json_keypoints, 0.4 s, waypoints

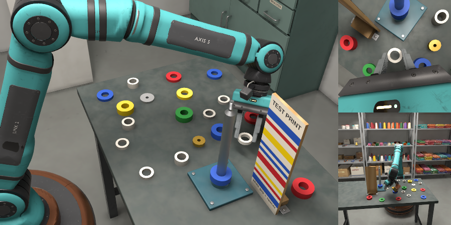R 691 -331 74, -34 -29 -89, -64 76 0, 38. Camera 119 -851 812, 39 64 -66, 85 -52 1
{"arm": {"points": [731.5, -296.0, 181.7, 709.3, -352.9, 74.4, 671.9, -308.5, 74.3]}}

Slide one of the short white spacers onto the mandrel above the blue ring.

{"arm": {"points": [682.3, -318.6, 344.2, 656.7, -372.1, 237.0, 625.2, -334.6, 237.0]}}
